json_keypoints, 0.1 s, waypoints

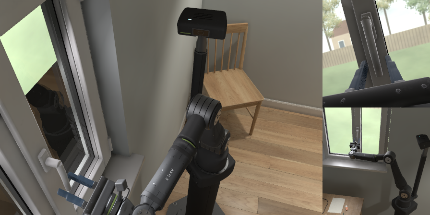R 181 -663 1391, -67 -65 36, -70 71 0, 42. Camera 681 -641 2113, -62 34 -71, 48 88 0
{"arm": {"points": [261.1, -584.4, 1347.8, 203.0, -685.1, 1391.1, 159.2, -640.5, 1390.8]}}

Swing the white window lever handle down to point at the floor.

{"arm": {"points": [273.8, -571.4, 1343.6, 230.6, -687.1, 1385.9, 158.1, -614.7, 1385.8]}}
